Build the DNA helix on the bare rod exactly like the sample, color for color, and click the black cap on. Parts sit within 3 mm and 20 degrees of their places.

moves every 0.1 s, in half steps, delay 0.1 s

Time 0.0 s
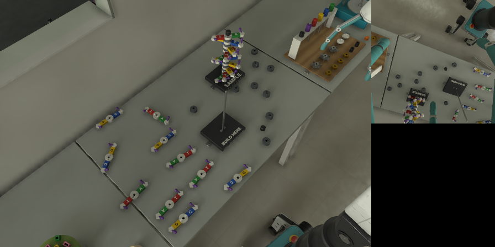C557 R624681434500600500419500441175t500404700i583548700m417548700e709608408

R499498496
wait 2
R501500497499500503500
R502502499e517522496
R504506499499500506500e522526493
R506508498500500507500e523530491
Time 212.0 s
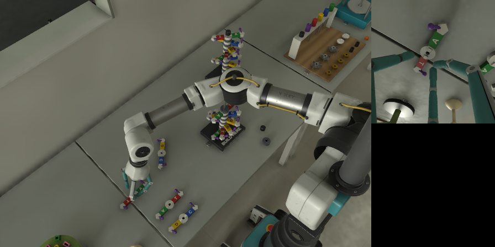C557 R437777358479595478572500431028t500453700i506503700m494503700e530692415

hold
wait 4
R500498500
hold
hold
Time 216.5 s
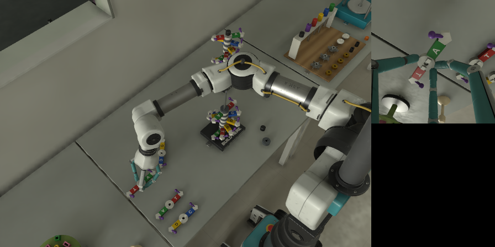C557 R448767365480595477575501434021t500464699i506504699m494504699e538684428

R604396574501478497500
R605398576501476497500
R608400576501474497500
R609402578499474498500
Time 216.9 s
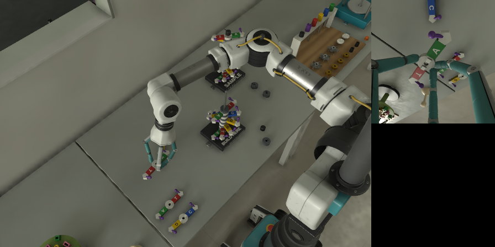C557 R464750377482595475582501443021t500464699i506504699m494504699e553675442

R608402579499472498500
R609404581501472497500
R607406582502470499500
R609410581502470499500
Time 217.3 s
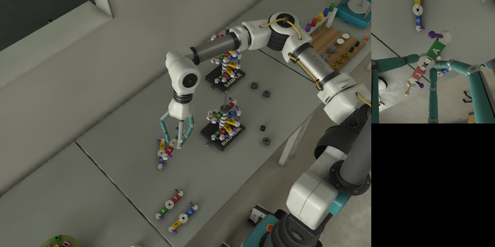C557 R482735390486595473590501456021t500464699i506504699m494504699e570670453

R610412582502470499500e604476535
R611414584501472497500e611478531
R612420586501472497500e605482525
R615426586499472498500e610488522
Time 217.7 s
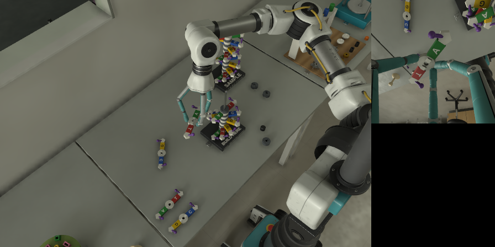C557 R500721404491595472596501471021t500464699i506504699m494504699e588666459

R617440585499474498500
R614454582500478500500
R602474571502486499500
R583492557502492499500
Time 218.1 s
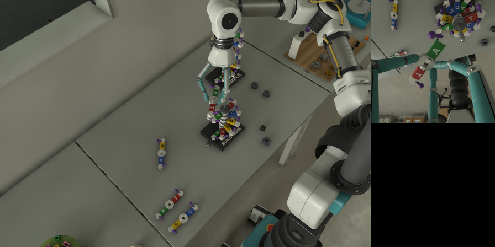C557 R519711419495595470599501485021t500464699i506504699m494504699e606664462

R560504541501496497500
R541508528
R524506517
R516504509
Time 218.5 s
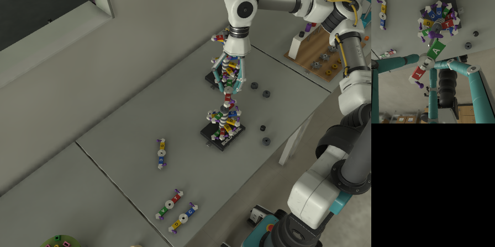C557 R530710427496595470599500489021t500464699i506504699m494504699e617667463

hold
hold
hold
hold
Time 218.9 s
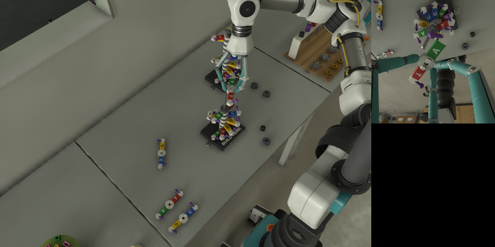C557 R533711429497595470599500489021t500464699i506504699m494504699e619667463

hold
hold
R497498495
hold
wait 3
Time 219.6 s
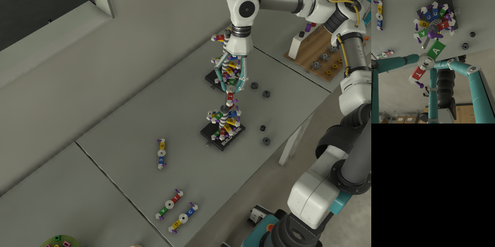C557 R532711428497595470599500489021t500464699i506504699m494504699e618667463

R492498503503498498500
R482500510507498495500
R477502513507498493500
R477504513507498493500
R484506509
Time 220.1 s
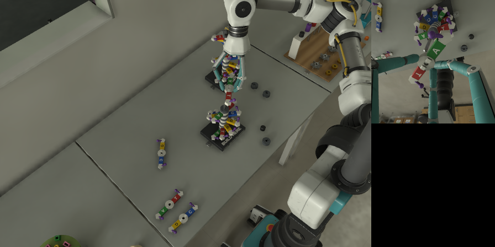C557 R530712430499596472599498490021t500464699i506504699m494504699e615667463

R491508504
R496510501
R497514499503500501500
R499514498
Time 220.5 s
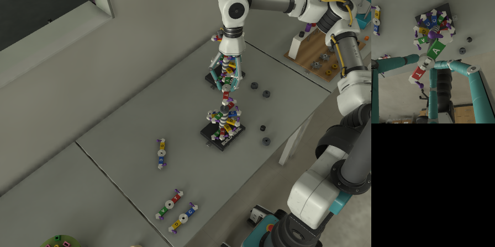C557 R528713432501596474599496490021t500464699i506504699m494504699e612666463

R499516496
R499522496
R499530496
R501544497
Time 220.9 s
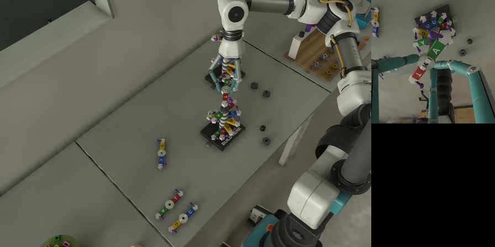C557 R528716432501597475599496490021t500464699i506504699m494504699e612667463

R501556497e512522504
R501572497e515528504
R501582497e511534505
R501580497e511538505
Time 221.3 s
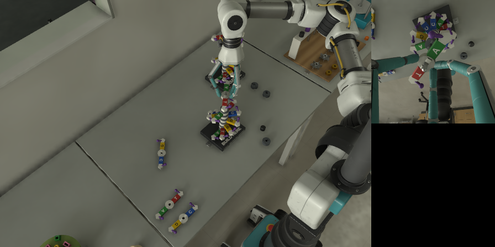C557 R528725432501597475599496490021t500464699i506504699m494504699e613671464

R501574497500500500500e505534504
R501556497e504526502
R501542497e508520502
R499528496e506514501
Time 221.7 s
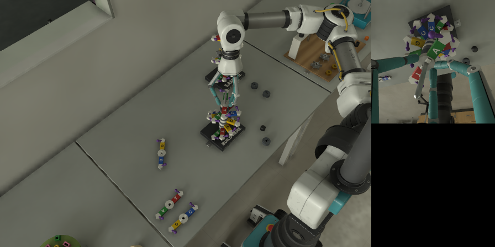C557 R528737432502597475599496490021t500464699i506504699m494504699e614676465

R499520496
hold
R501504497
hold
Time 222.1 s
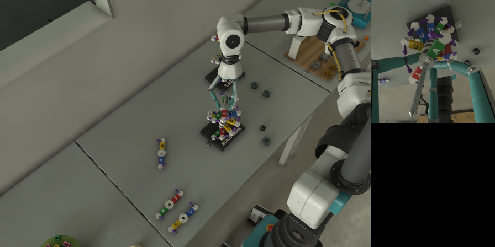C557 R528741432501597474599496490021t500464699i506504699m494504699e614677465

hold
hold
Rt500489500i499499500m501499500
Rt500483500i499498501
Rt500481500
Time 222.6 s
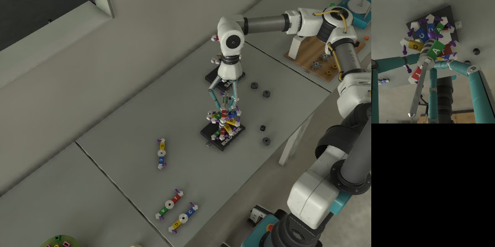C557 R528742432501597475599496490022t500461699i506503699m494503699e615678465

Rt500495500i498498501m502499500
Rt500506500i498498500m503499500
Rt500509500i498498499
hold
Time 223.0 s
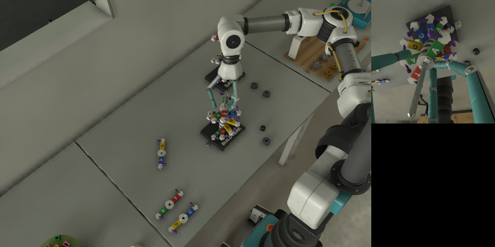C557 R528742432501597475599496490030t500449699i505503701m494503700e615678465

Ri500500499m500500499
Rt500501500i500500498
Ri500500497m500500498
Ri500499497m501499498
Ri499498499m502498499
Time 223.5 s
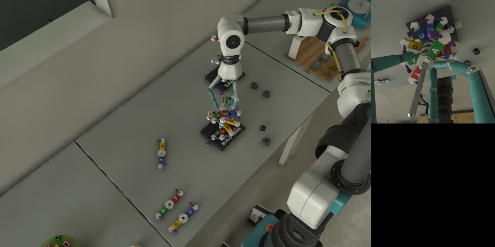C557 R528742432501597475599496490027t500454699i506504699m494504699e615678465

Ri498498501
Ri497497503m503498501
hold
R505496497
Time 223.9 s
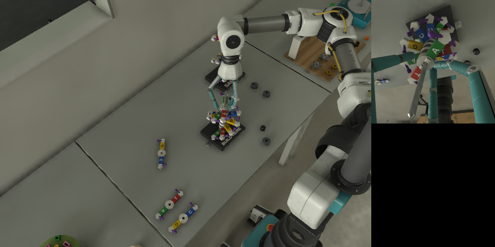C557 R528742432501597475599496490027t500455699i506503700m494503699e615678465

R508494497i500500498m500500499
R509482499i501501497
R507468507i500501498
R515452526t500499500
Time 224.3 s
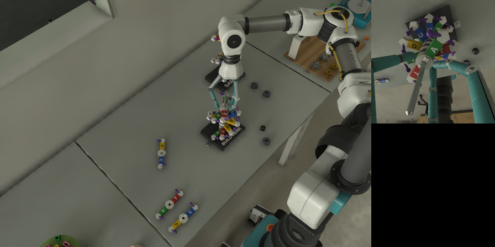C557 R529741432501597475599496490027t500455699i506503699m494503699e616677465

R527446547500498500500i499500501
R550460573501490502500
R574482590504480502500
R592512602506472501500t500499501e586510492
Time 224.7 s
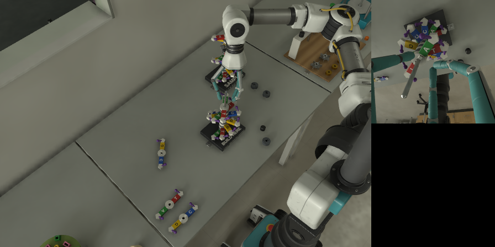C557 R533734438501597475600497492027t500454699i506503699m494503699e620675464

R602534602507464500500e587514489
R606554597508458502500
R604566591509452503500
R604578584509448503500
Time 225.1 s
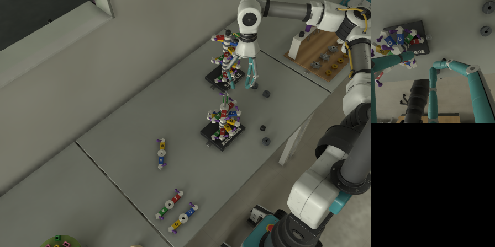C557 R548738455504598478600498510028t500453700i506503700m494503699e633677463

R600588579511446505500
R598592576511446505500
R597596574511448505500
R591596569511454505500
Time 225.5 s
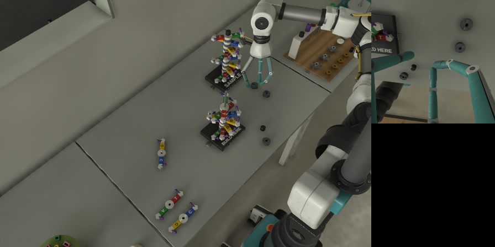C557 R565752470507599485593500537028t500453700i506503700m494503699e646682460

R582594563508462504500
R563586546505472504500
R544576533505482504500
R527560518504490502500
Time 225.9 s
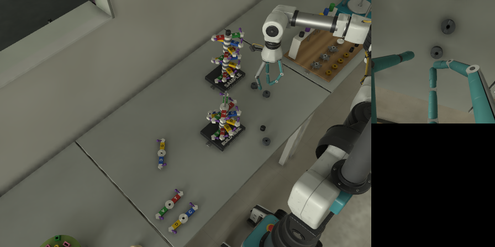C557 R578767481507599490582500557028t500453700i506503700m494503699e656686456

R513542508e503506498
R506526501
R502516499
hold
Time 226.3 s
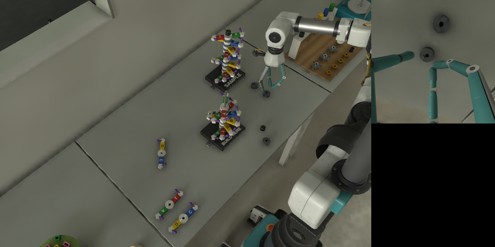C557 R582776483507599492579500561028t500453700i506503700m494503699e658688455

hold
hold
hold
R499504498
R499510498
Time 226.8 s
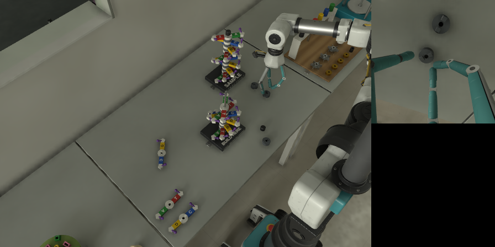C557 R582777483506599492579500561028t500453700i506503700m494503699e658688455

R501520497
R501528497
R501530497
R499528498
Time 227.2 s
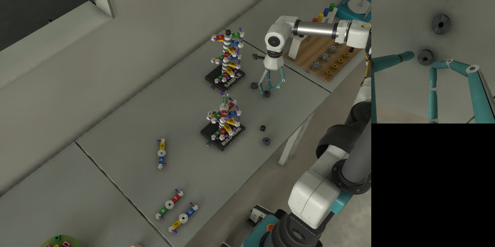C557 R582781484507599492579500561028t500453700i506503700m494503699e657689455

R501522497
R501516497
R501508497
hold
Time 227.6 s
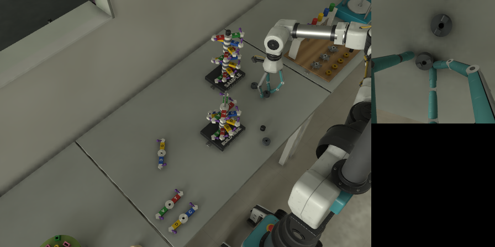C557 R582785484507599492579500561028t500453700i506503700m494503699e657690455

hold
hold
Rt500512500
hold
hold
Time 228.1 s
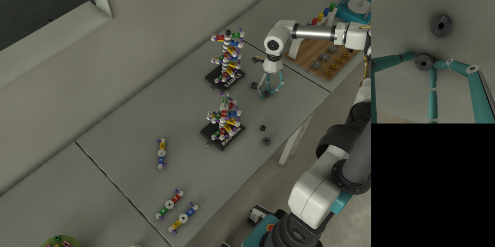C557 R582785484506599492579500561026t500456700i506503700m494503699e656690455

Rt500505499
Rt500506498i500497499m501499500
Rt500507498i499496499m502498500
Rt500507499i499494499m503496500
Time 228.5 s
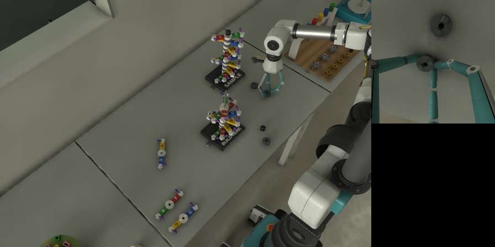C557 R582785484506599492579500561022t500464699i506505700m494505700e657690455

Rt500508499i498493498m503495499
Rt500508500i498492498m503494499
hold
hold
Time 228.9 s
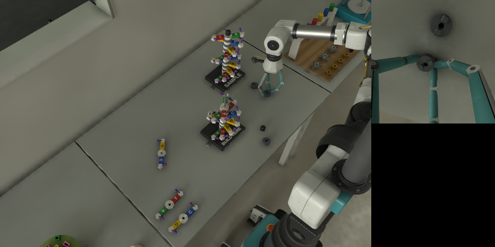C557 R582785484506599492579500561021t500464699i507504700m495504700e657690455

hold
R497478495
R493454490
R480420478
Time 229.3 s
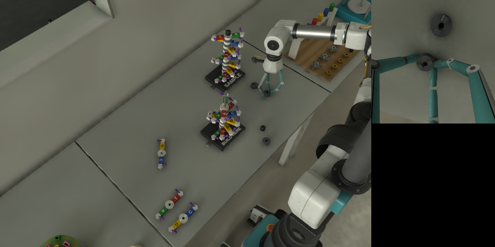C557 R582785484507599492579500561021t500463700i507503700m495503700e657690455

R467394462
R451376446500496500500e484470509
R439370433500492500500
R429368425500486500500
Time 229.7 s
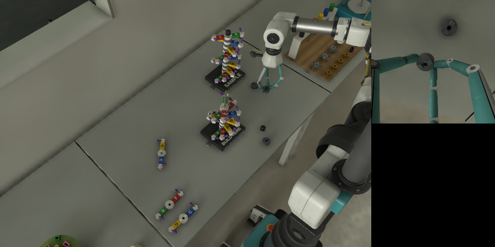C557 R577771479506599492579500561021t500463700i507503700m495503700e656687456

R424370421499480498500
R421372421499476498500
R418374420499472498500
R418374420499472498500e418452522
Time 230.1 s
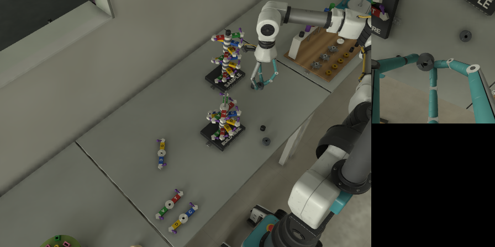C557 R566750467507600493573500568021t500463700i507503700m495503700e648681459

R418374420500474500500
R419376417500476500500
R417380414500478500500
R416388412500480500500
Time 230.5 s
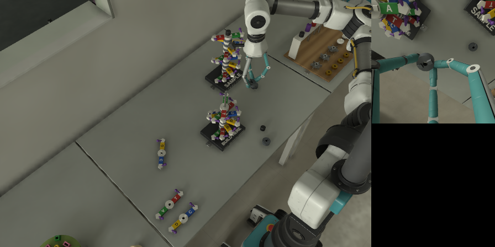C557 R552730455508599494562500578021t500463700i507503700m495503700e634673463

R416400412500482500500e403424494
R423424419500486500500e419416485
R434446432500488500500e434424482
R449470447e452454487
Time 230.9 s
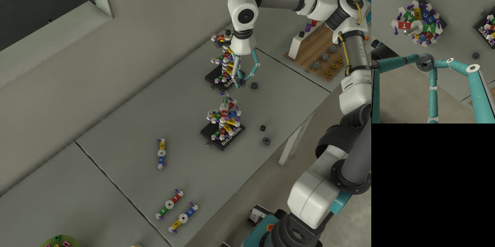C557 R539714442509599495553499585021t500463700i507503700m495503701e617662462

R464488462
R477498474498498501500
R486500483
hold
